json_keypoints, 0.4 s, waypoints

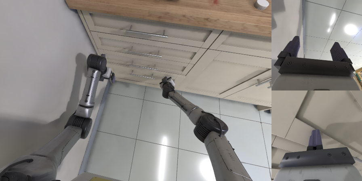R 662 -145 397, 82 0 -57, -41 71 -58, 0. L 509 265 549, 0 0 -100, 0 -100 0, 94. Base. Camera 214 11 1213, 35 7 -93, 19 -98 0
{"right": {"points": [563.8, -145.0, 465.6, 666.1, -151.6, 402.4, 657.9, -137.5, 390.8]}, "left": {"points": [509.3, 264.7, 668.5, 509.2, 207.7, 548.5, 509.2, 321.7, 548.6]}, "base": [0.0, 0.0, 0.000]}

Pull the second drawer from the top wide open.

{"right": {"points": [576.9, -144.9, 466.1, 679.3, -151.8, 403.0, 671.1, -137.6, 391.4]}, "left": {"points": [511.3, 265.2, 669.1, 511.3, 208.2, 549.1, 511.3, 322.2, 549.1]}, "base": [0.2, 0.0, 0.000]}
